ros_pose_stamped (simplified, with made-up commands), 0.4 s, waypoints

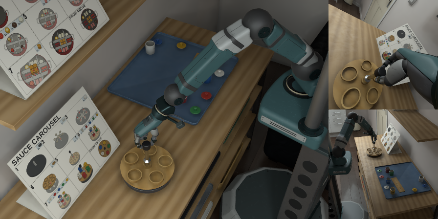R 399 533 172, 0 0 -100, 55 83 0, 15, tips 13 25 125, 15 66 125, 7 44 70. Base. Camera -294 1330 1473, 42 -55 -73, -79 -61 0
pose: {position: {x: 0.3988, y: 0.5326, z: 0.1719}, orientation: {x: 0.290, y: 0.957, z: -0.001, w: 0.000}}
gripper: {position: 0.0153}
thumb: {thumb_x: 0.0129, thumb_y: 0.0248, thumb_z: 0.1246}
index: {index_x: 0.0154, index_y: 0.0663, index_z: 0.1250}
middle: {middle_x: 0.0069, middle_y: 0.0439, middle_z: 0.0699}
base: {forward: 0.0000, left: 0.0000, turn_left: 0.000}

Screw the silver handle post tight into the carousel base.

pose: {position: {x: 0.3982, y: 0.5324, z: 0.1722}, orientation: {x: 0.294, y: 0.956, z: 0.002, w: 0.000}}
gripper: {position: 0.0189}
thumb: {thumb_x: 0.0023, thumb_y: 0.0237, thumb_z: 0.1246}
index: {index_x: 0.0263, index_y: 0.0688, index_z: 0.1250}
middle: {middle_x: 0.0069, middle_y: 0.0439, middle_z: 0.0692}
base: {forward: -0.0001, left: 0.0000, turn_left: 0.001}
